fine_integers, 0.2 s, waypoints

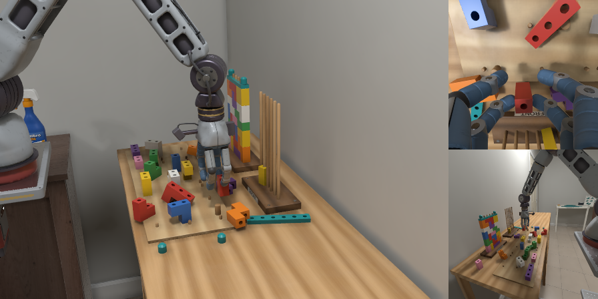R 750 -185 918, 1 0 -100, -2 100 0, 36, tips 18 -26 147, 18 26 146, -18 17 147, -18 -17 147. Camera 498 -1220 1386, 24 91 -35, 96 -27 -4
74973,-18542,91797,-281,31355,39,3554,1842,-2604,14683,1842,2550,14625,-1842,1700,14735,-1842,-1699,14740

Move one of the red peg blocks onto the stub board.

73586,-18711,91797,4639,31089,78,3583,1842,-2622,14687,1842,2561,14619,-1842,145,14152,-1842,-130,14148
